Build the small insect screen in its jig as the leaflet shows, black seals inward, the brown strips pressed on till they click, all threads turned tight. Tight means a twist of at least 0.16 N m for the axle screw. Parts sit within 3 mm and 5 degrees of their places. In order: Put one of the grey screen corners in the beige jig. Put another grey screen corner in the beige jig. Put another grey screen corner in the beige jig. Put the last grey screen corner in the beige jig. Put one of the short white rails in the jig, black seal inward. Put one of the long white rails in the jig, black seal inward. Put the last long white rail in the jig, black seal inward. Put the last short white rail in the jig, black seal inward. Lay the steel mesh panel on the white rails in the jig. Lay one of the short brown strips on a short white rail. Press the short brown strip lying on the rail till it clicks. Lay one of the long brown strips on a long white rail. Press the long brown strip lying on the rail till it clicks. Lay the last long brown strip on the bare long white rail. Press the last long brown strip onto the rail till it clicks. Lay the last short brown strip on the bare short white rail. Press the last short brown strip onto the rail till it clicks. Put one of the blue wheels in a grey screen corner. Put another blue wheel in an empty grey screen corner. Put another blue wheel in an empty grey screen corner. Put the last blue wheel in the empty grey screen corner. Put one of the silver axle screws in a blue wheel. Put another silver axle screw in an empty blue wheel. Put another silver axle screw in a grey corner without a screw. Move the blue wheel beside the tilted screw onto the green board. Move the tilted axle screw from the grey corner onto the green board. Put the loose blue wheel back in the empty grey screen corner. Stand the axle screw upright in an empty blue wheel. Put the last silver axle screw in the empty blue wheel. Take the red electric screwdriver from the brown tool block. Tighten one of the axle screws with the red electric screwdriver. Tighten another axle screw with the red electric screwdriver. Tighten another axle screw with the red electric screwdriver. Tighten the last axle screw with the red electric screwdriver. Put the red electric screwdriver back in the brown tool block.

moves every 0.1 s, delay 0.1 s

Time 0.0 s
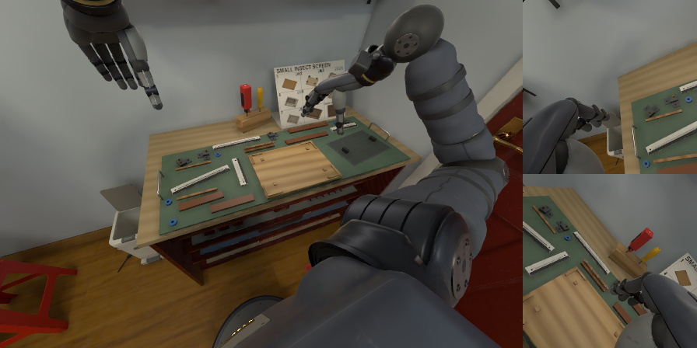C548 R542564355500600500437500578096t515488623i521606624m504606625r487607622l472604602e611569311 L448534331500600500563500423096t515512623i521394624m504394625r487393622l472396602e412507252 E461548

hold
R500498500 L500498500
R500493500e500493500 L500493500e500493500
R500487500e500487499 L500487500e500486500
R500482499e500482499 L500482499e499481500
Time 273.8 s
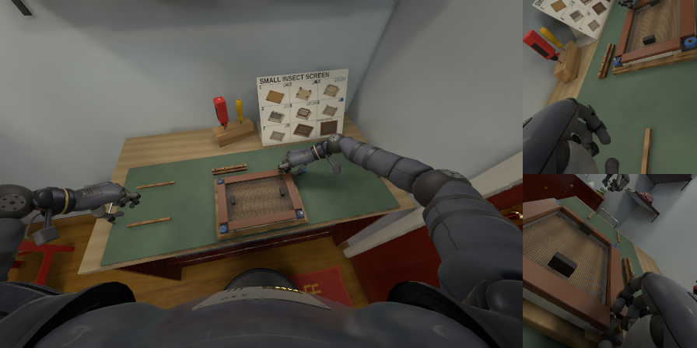C555 R528651355466594497406466491020t516522606i517572608m506543574r490540566l478539559e600586297 L400625302500600500433500425008t517469606i518436608m506456574r490460566l478461559e382599210 E500555

R503502500
R504502500
R505502501
R505501501
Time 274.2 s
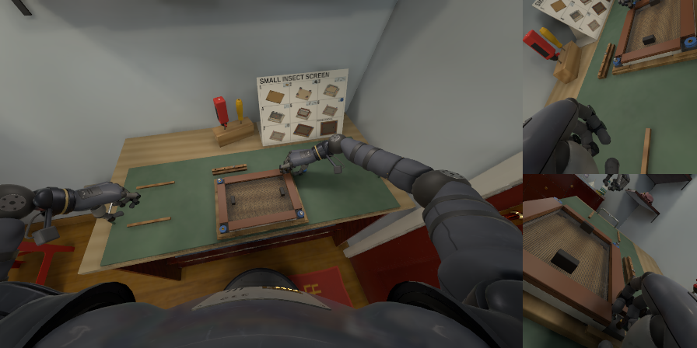C555 R530652355466594497406466491020t516522606i517572608m506543574r490540566l478539559e600586297 L400625302500600500433500425008t517469606i518436608m506456574r490460566l478461559e382599210 E500555

R504500501
R504500501
hold
hold
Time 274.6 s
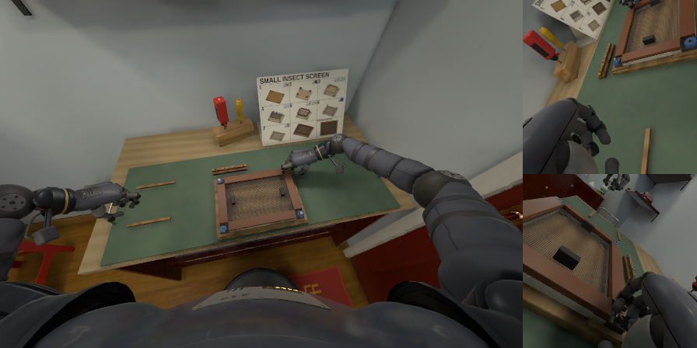C555 R531652355466594497406466491020t516522606i517572608m506543574r490540566l478539559e601586297 L400625302500600500433500425008t517469606i518436608m506456574r490460566l478461559e382599210 E500555

R497498499500502500500t500502500i500498500
R495497499500504499500t501505500i501495500
R495497499500504499500
R495497500500504499500i501495500
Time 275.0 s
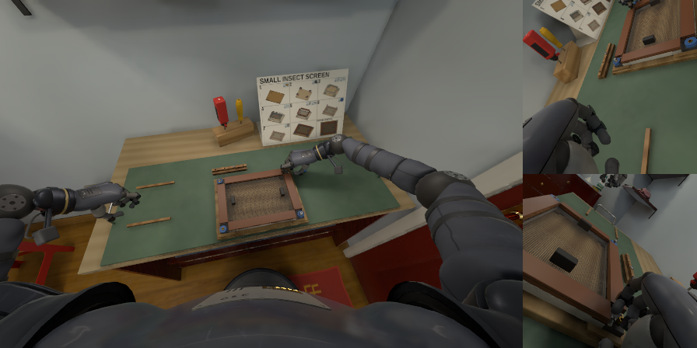C555 R530651355467594498406467494016t517525606i517568608m506543574r490540566l478539559e602586296 L400625302500600500433500425008t517469606i518436608m506456574r490460566l478461559e382599210 E500555

R496499500500503499500t500502500
Re501497501
R500500500500501500500t500502500i500499500
R500500500t500499500i500498500
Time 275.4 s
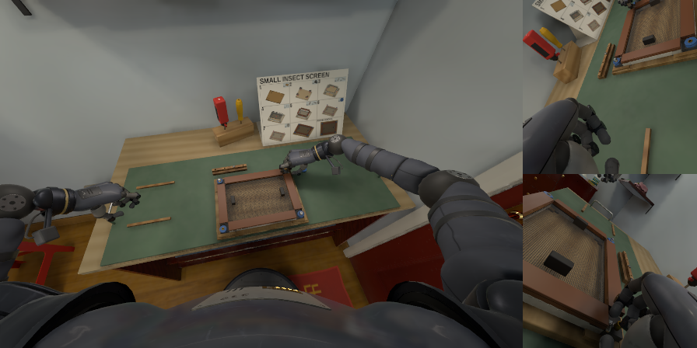C555 R529651355468595499405468498011t517528606i518565608m506543574r490540566l478539559e603584296 L400625302500600500433500425008t517469606i518436608m506456574r490460566l478461559e382599210 E500555

Rt500502499i500496499m500500498r500500498l500500499
Rt500500499i500499500m500501500r499500500l501500500
Rt500502500i500497500
R499501500500500504500t500504501i500496501m500500501r500500501
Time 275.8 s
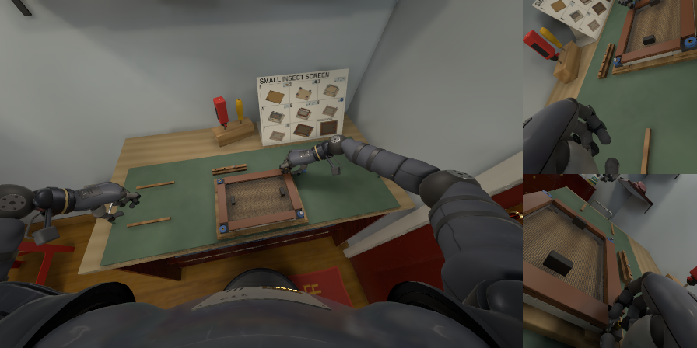C555 R529651355468595499405468498009t517529606i518562607m506544573r490540565l479539559e603585296 L400625302500600500433500425008t517469606i518436608m506456574r490460566l478461559e382599210 E500555

R499501500500500508500l500500501
R500501500500500506500t501504500i501495500
Rt501503500i501494500
Rt500503500
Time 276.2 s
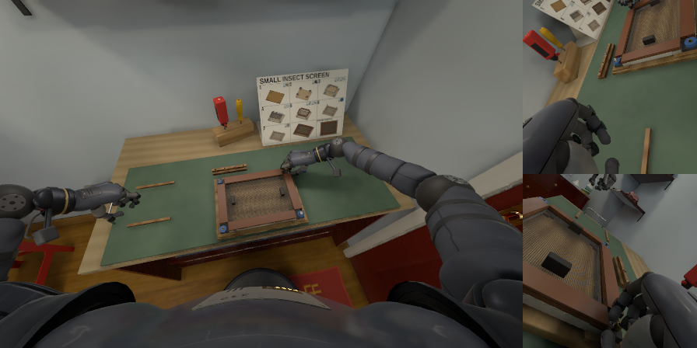C555 R528651355460592499408460498002t518533607i519557609m507543574r490540566l479539560e602588295 L400625302500600500433500425008t517469606i518436608m506456574r490460566l478461559e382599210 E500555

Rt500499499i500498498
Rt500501498i500498497m500500498r500500498l500500498
Rt500502498i500496497m500500497r500500497
Rt500503499i500497499m500500497l500500497
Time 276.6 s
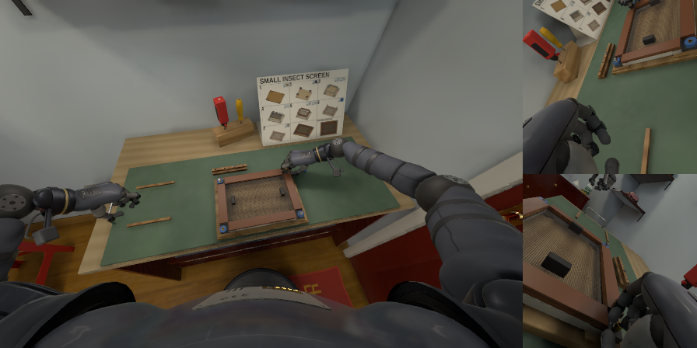C555 R528651355461592499408461498001t518533606i518557608m507544572r490540564l479539558e602588295 L400625302500600500433500425008t517469606i518436608m506456574r490460566l478461559e382599210 E500555

Ri501496499m500500497r500500497
Rm500500497l501501498
Rr500501498
R501500500
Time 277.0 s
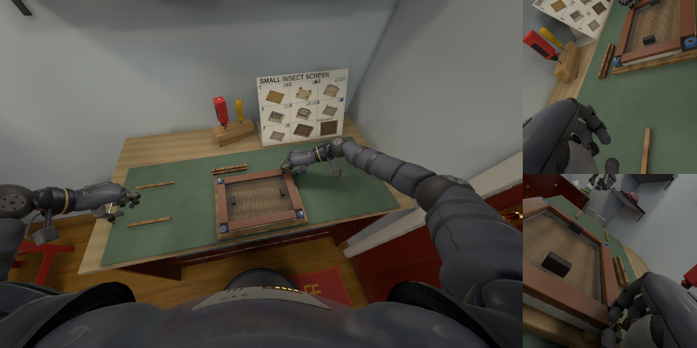C555 R528651355461592499408461498001t518534606i519557609m507544569r490540562l479540556e602587295 L400625302500600500433500425008t517469606i518436608m506456574r490460566l478461559e382599210 E500555

R501498500
R501496500
R502495501
R503493501
